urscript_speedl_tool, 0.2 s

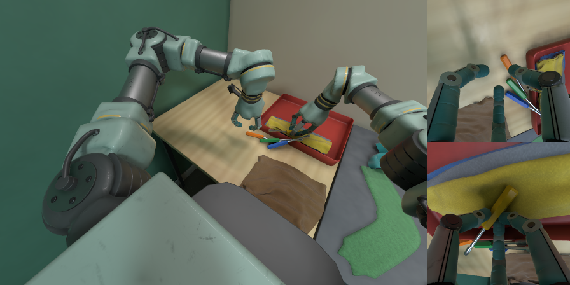R 341 440 418, -18 98 8, 13 10 -99, 9, tips 0 -21 147, 6 5 147, -6 4 147. L 128 381 413, 11 96 27, 37 -29 88, 33, tips 0 25 147, 21 -12 147, -21 -12 147. Base. Camera 481, 0 77 64, 100 0 0

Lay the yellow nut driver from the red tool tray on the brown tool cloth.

speedl(in_tool([-0.005, -0.001, -0.009, 0.00, 0.00, 0.00]), a=5) # right
rq_move(255) # right
set_thumb([0.000, 0.000, 0.000]) # right
set_index([0.000, 0.000, 0.000]) # right
set_middle([0.000, 0.000, 0.000]) # right
speedl(in_tool([0.000, 0.000, 0.000, 0.00, 0.00, 0.00]), a=5) # left
rq_move(195) # left
set_thumb([0.000, 0.000, 0.000]) # left
set_index([0.000, 0.000, 0.000]) # left
set_middle([0.000, 0.000, 0.000]) # left
set_base([0.000, 0.000, 0.00])
